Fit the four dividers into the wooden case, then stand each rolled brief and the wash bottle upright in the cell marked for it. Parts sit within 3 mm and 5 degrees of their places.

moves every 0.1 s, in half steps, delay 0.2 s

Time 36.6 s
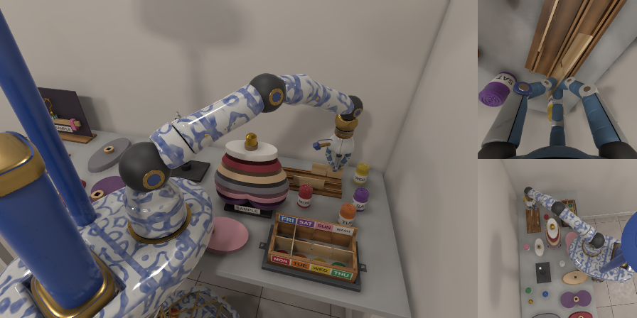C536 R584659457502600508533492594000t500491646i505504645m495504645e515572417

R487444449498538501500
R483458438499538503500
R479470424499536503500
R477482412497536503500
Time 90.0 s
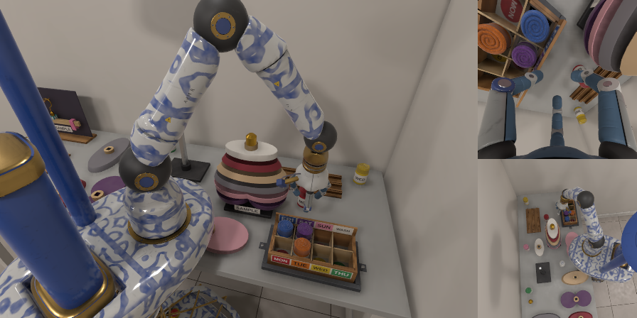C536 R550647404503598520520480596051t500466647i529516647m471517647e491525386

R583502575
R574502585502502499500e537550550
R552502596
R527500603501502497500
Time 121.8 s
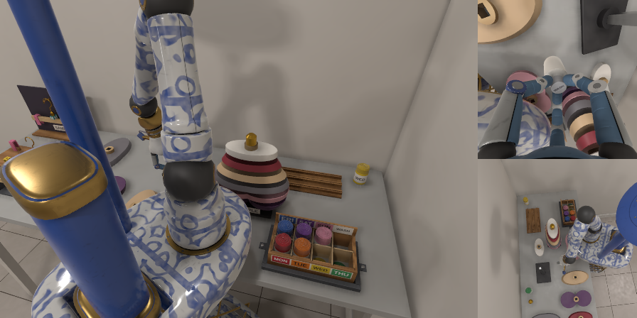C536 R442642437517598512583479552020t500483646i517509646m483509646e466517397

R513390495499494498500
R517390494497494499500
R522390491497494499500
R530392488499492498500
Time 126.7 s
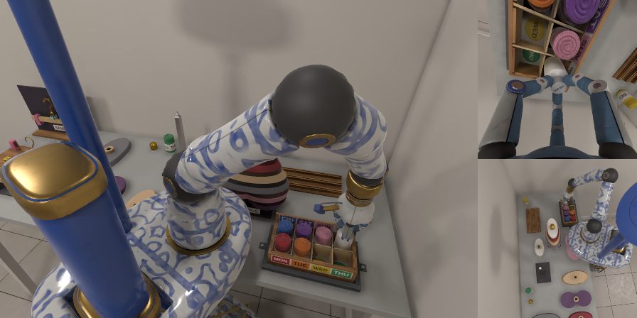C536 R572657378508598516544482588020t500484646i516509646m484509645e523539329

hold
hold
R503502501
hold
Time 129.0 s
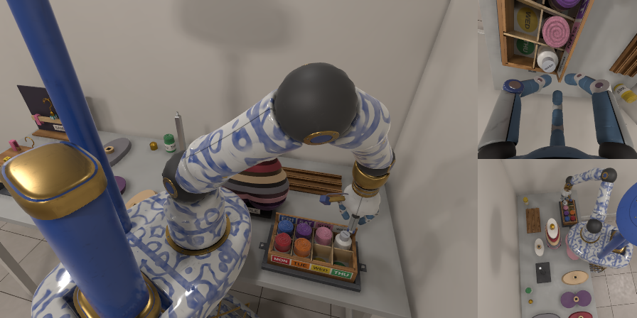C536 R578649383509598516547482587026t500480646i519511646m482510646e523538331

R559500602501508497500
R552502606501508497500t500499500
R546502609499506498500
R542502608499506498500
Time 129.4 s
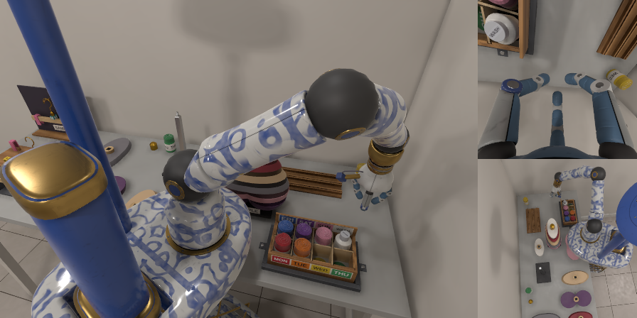C536 R592648402509598516552481584030t500477647i520511646m480512647e536544343

R541500611501506497500e541550572
R539500612501506497500
R539502612501506497500
R537502612501504497500
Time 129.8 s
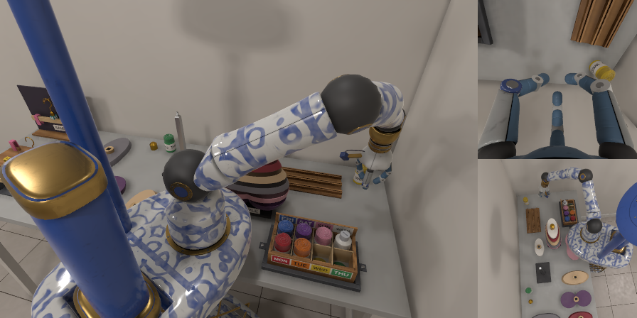C536 R601648425510598515555482581031t500476646i520511646m480512647e545553359

R537504612501504497500
R538506610501506497500
R532510593501506497500
R522514562501506497500
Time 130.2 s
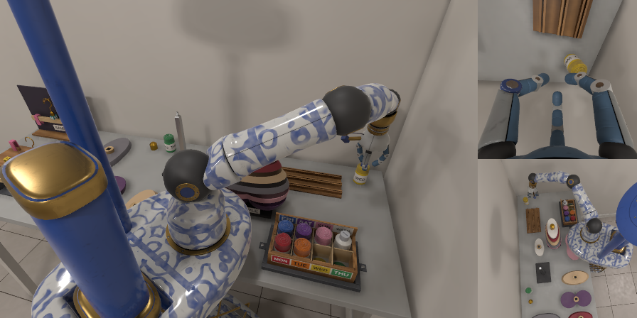C536 R608648448511598515558481579031t500476646i520511646m480512647e550566379

R513512534
R505506513501502497500
R501502504
hold
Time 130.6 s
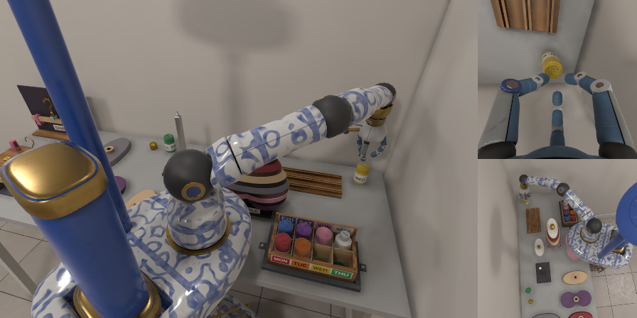C536 R613651463511598515561481577031t500476646i520511646m480512647e549577395

hold
R501510497t500495500i505503500m495503500
R502522495t500489500i510506500m490506500
R504532494502500499500t500488500i511507500m489506500
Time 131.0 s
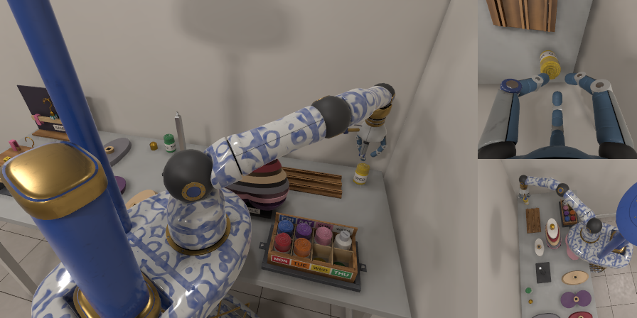C536 R613651463512598516561480576031t500476646i520511646m480512647e549577395

R502536495i508505500
R502540495
R500544496
R501540497
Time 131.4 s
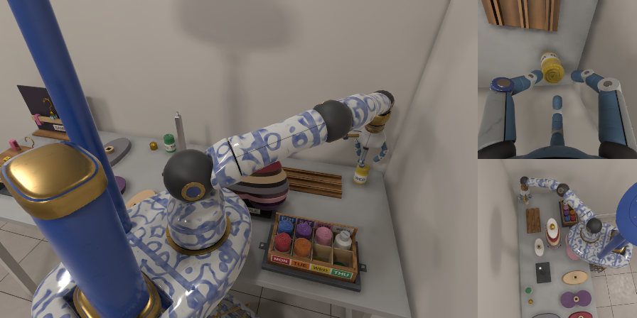C536 R614657462513598516561479576054t500465647i530517647m470517647e550580394

R499530498499500498500
R500516500
R500506500
R500500500
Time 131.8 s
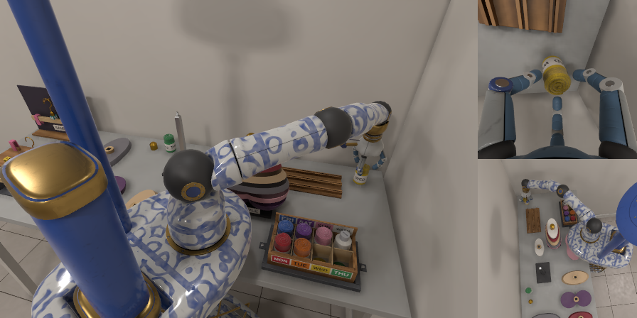C536 R614665462513598516561479576057t500464647i532518647m468518647e551584394

hold
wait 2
Rt500505500i496498500m505497500
hold
Rt500505500i496498500m505497500
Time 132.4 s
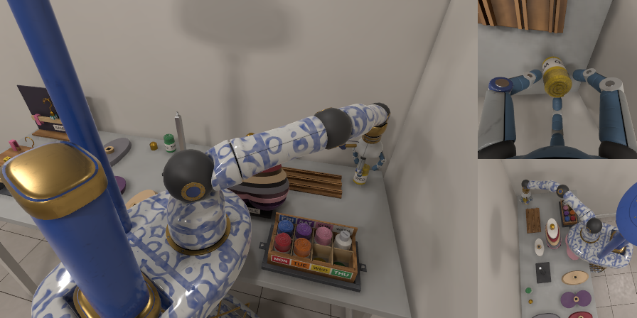C536 R614666462513598516561479576057t500464647i532518647m468518647e551584394

Rt500505500i496497500m505497500
Rt500505500i496497500m505497500
Rt500505500i496497500m505497500
Rt500503499i496498499m505497498
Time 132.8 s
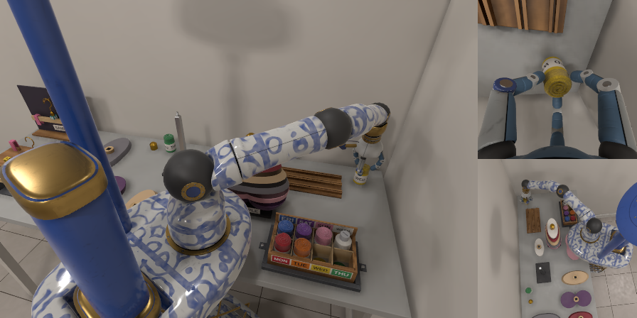C536 R614666462513598516561479576046t500469647i527516647m474515647e551584394

Rt500508497i489493496m512493495
Rt500514494i482489492m518489491
Rt500516494i480489491m519489491
R500490500t500515494
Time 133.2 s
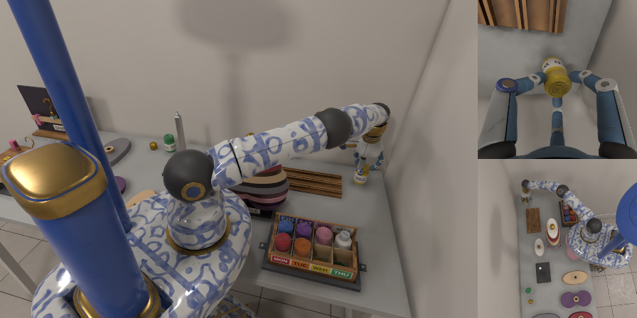C536 R614666462513598516561479576042t500471647i526515647m476514647e551584394

R500474500
R497448497500498500500
R489418489500496500500
R478404476500494500500
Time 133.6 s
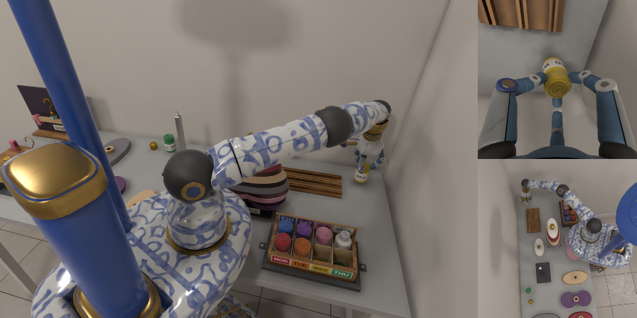C536 R614662462513598516561479576040t500472646i525515646m476513646e551583394

R460408458501492502500e488406436
R444430438501490502500e482400419
R430456424501492502500
R423478416499492503500
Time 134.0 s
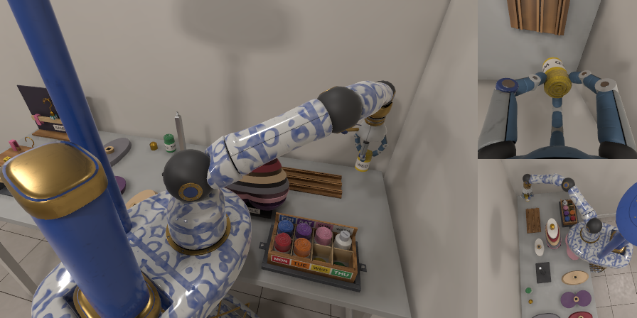C536 R608644455513598517557479579040t500472646i525515646m476513646e550568385

R420492415499492503500
R421498413499492503500
R424500409499494503500
R428500408501494502500
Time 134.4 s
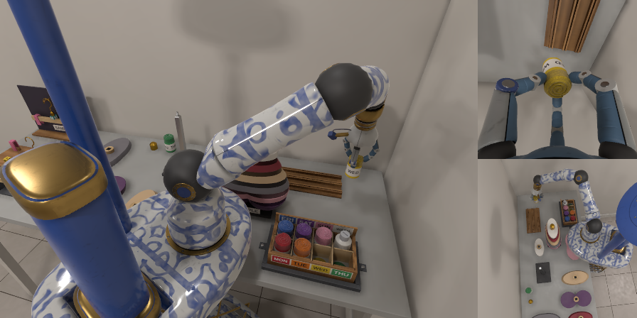C536 R592640438512598518553478582040t500472646i525515646m476513646e543550366

R434500406501492502500
R437498402499492503500e443460430
R440500399499494503500i482488491m519490491e438464434
R441500398499494503500e435470433
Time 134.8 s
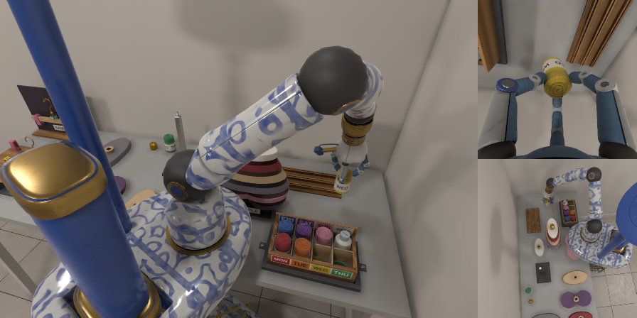C536 R578640419512598518548478585040t500472646i525515646m476513646e533539350

R445500397501494502500e435476431
R450500397501494502500e433482432
R453500396499494503500e429488433
R456500397499494503500e428494436
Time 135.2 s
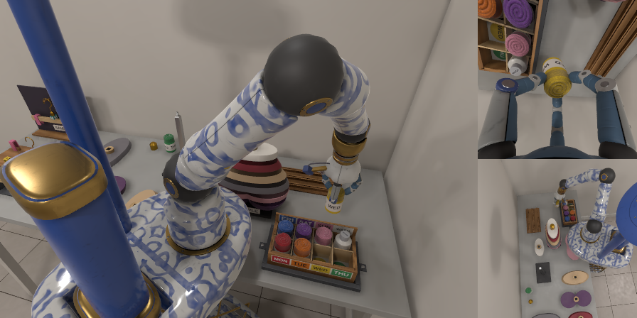C536 R567640397510598519545479587040t500472646i525514646m477513646e519532336

R458498396501494502500
R464498413500494500500
R474500437
R486502465498498501500
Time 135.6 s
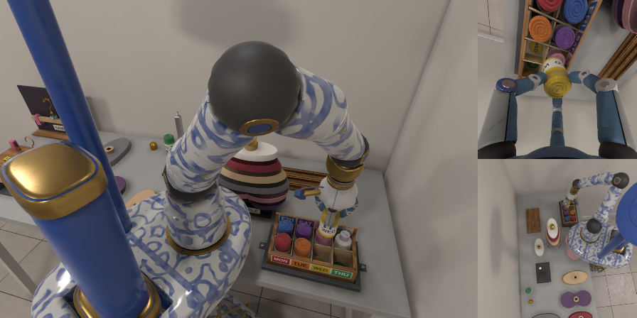C536 R557640375509598520541479588040t500472646i525514646m477513646e504530323

hold
hold
R501498502
hold
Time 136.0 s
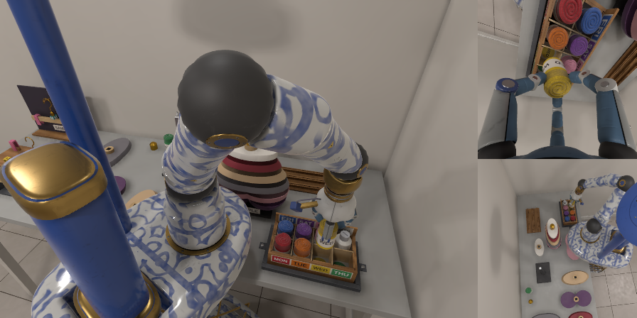C536 R555640369509598519540479589040t500472646i525514646m477513646e496530317

R500508500498500501500
R500524500496500501500
R501544502
R499564503
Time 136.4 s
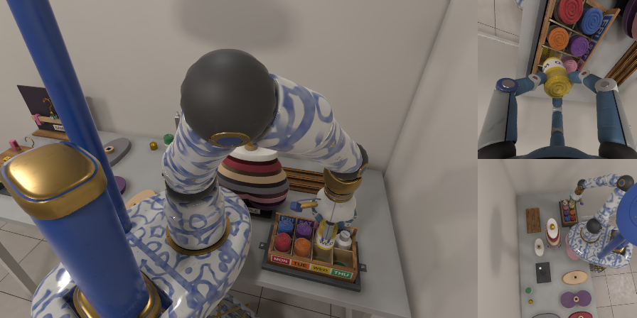C536 R555641369508598518540480589040t500472646i525514646m477513646e497530318

R498578501
R498580501
R498566501
R498544501
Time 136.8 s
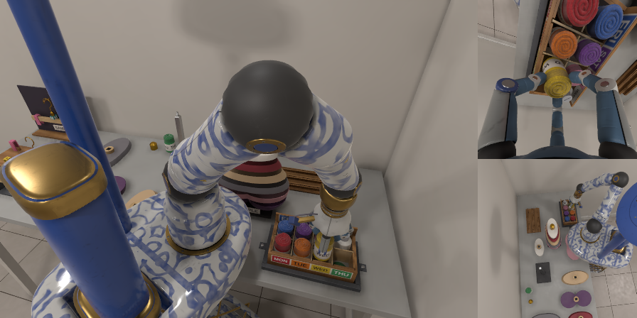C536 R555656369508598517540481590040t500472646i525514646m477513646e507534320

R497522499
R500508500
hold
hold
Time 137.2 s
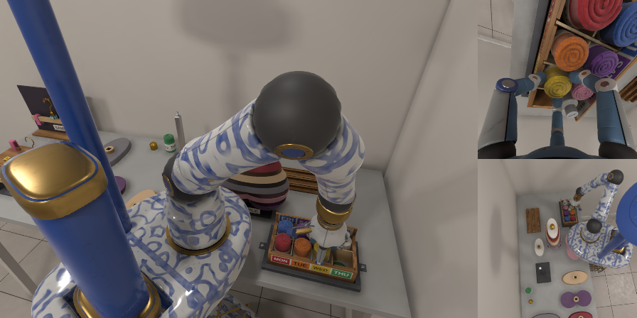C536 R555664369508598517540481590040t500472646i525514646m477513646e516537322

hold
R502498499
R504500499
R504500499i482489492m518490492
hold
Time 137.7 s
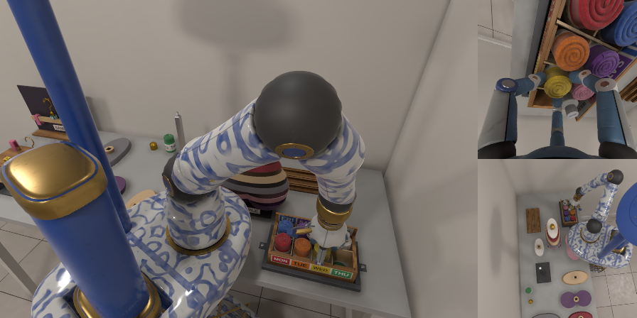C536 R555664369508598517540481590040t500472646i525514646m477513646e516538322

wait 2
Rt500508498i490494497m509495497
Rt500499500i499500500m501500500
Ri501500500m499500500
Rt500499500i501501500m499501500
Rt500499500i501501500m499501500
Rt500498500i502501500m498501500
Rt500497499i502501499m498501499
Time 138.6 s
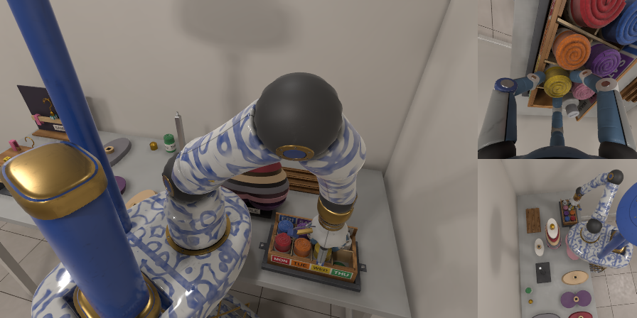C536 R555664369508598517540481590045t500470647i527515647m475514647e516538322

Rm497502500
Rt500499500
Rm498501500
R500490500t500500501i500500501
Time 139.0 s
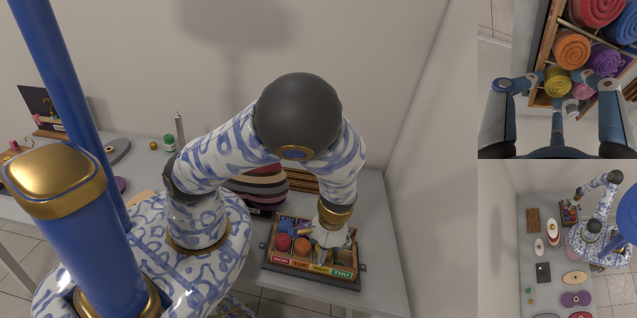C536 R555664369508598517540481590050t500467646i529516646m472516646e516538322

R500474500t500499500
R499448498
R501420497
R500400500
